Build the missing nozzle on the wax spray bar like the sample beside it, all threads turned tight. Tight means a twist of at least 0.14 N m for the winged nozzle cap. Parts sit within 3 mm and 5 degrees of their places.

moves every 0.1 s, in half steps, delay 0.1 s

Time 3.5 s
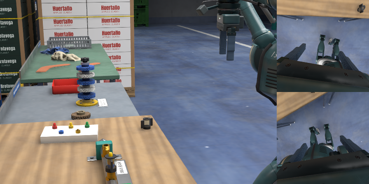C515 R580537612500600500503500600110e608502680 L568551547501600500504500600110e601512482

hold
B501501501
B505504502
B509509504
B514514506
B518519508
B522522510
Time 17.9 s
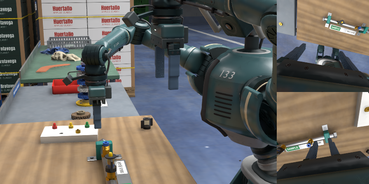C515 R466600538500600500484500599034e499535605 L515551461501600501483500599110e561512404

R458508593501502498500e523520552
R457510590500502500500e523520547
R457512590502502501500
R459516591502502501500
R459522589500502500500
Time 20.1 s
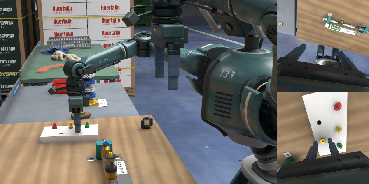C515 R445620580500600500489500599034e506550621 L515551461501600500483500599110e561512404

R500510500
hold
hold
R501498498500500500478
hold
R500500500
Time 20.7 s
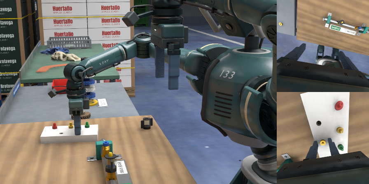C515 R445622580500600500489500599029e506550621 L515551461501600500483500599110e561512404

hold
hold
hold
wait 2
R500486500
R502468496
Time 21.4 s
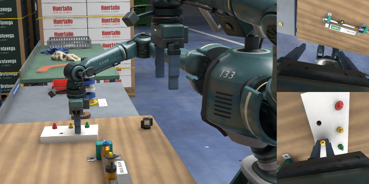C515 R445621580500600500489500599017e506550621 L515551461501600500483500599110e561512404

R508444484
R514432467
R526436444500498500500e498466486
R536448424e493466479
R540464417500498500500e488472474
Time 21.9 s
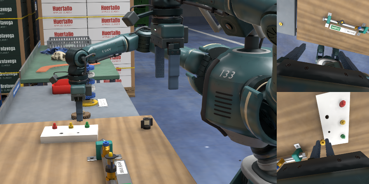C515 R451605569499600500488499599017e506542619 L515551461501600500483500599110e561512404

R542474412e485476468
R543484410498498499500e481476461
R544488408498496499500
R544490408
R544492408
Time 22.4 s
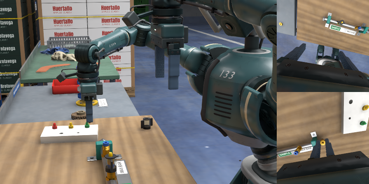C515 R463600544500600500486500599017e501536608 L515551461501600500483500599110e561512404

R544494408498498499500
R543498410e479480436
R542504416500498500500e481482436
R534510428500498500500e484490443
R523516454
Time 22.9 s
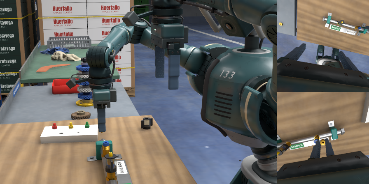C515 R474601521500600501484499599017e495532592 L515551461501600500483500599110e561512404

R512516477498498499500
R505512491
R501508498
hold
R500502500
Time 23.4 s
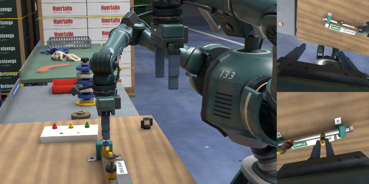C515 R476604518500600500483500599017e494533589 L515551461501600500483500599110e561512404

hold
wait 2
R500502500
R500506500
R500510500
R498510499
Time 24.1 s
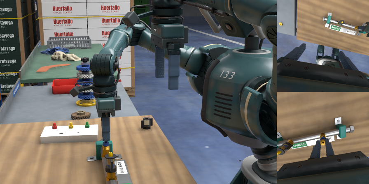C515 R476605518500600500483500599017e494534589 L515551461501600500483500599110e561512404

R500508500
R499508502
R499506502
hold
hold
R500502500500500500517
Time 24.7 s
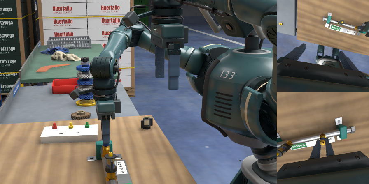C515 R476606518500600500483500599017e493534589 L515551461501600500483500599110e561512404

hold
hold
hold
hold
hold
R500484500
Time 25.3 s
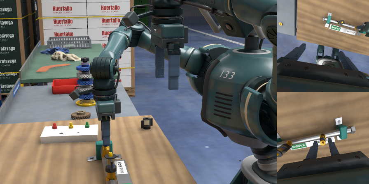C515 R476607518500600500483500599034e493534589 L515551461501600500483500599110e561512404

R497466505
R485458530
R470460559500502500500
R459474580500504500500e523498561
R454490591500506500500e524506564
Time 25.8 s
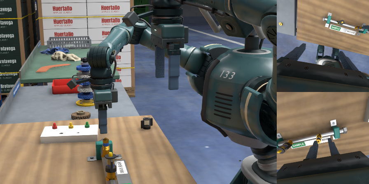C515 R471598527500600500484500599034e497533598 L515551461501600500483500599110e561512404

R452500595502506501500e525514562
R451506596502508501500e523520556
R452508595500508500500e522520549
R454510596501510498500
R454508596502510501500
